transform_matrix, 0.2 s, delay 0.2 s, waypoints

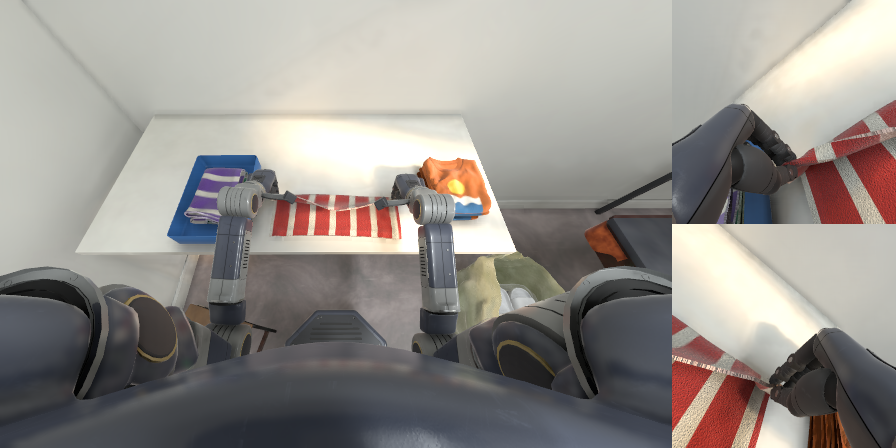R 501 -190 84, 21 0 -98, 98 0 21, 0, tips 15 39 125, 23 51 126, 4 49 126, -12 47 122, -28 49 109. L 518 194 83, 21 0 -98, -98 0 -21, 1, tips 14 -36 125, 20 -52 126, 4 -52 126, -13 -47 122, -28 -49 109. Base. Head 0 62. Camera 97 0 667, 47 0 -88, 0 -100 0
right matrix: 0.000 0.978 0.208 0.501 1.000 -0.001 0.002 -0.190 0.002 0.208 -0.978 0.084; gripper: 0.000; thumb: 0.015 0.039 0.125; index: 0.023 0.051 0.126; middle: 0.004 0.049 0.126; ring: -0.012 0.047 0.122; little: -0.028 0.049 0.109
left matrix: 0.003 -0.979 0.205 0.518 -1.000 -0.003 0.001 0.194 0.000 -0.205 -0.979 0.083; gripper: 0.001; thumb: 0.014 -0.036 0.125; index: 0.020 -0.052 0.126; middle: 0.004 -0.052 0.126; ring: -0.013 -0.047 0.122; little: -0.028 -0.049 0.109
base: 0.000 0.000 0.000
head: -0.001 1.081

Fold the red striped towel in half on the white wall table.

right matrix: 0.000 0.960 0.279 0.461 1.000 0.000 0.001 -0.189 0.001 0.279 -0.960 0.066; thumb: 0.017 0.057 0.118; index: 0.020 0.040 0.121; middle: 0.005 0.044 0.123; ring: -0.012 0.049 0.122; little: -0.028 0.050 0.109
left matrix: 0.004 -0.959 0.284 0.480 -1.000 -0.004 -0.001 0.194 0.002 -0.284 -0.959 0.065; gripper: 0.000; thumb: 0.017 -0.056 0.118; index: 0.019 -0.039 0.121; middle: 0.005 -0.046 0.123
base: 0.001 0.000 0.000
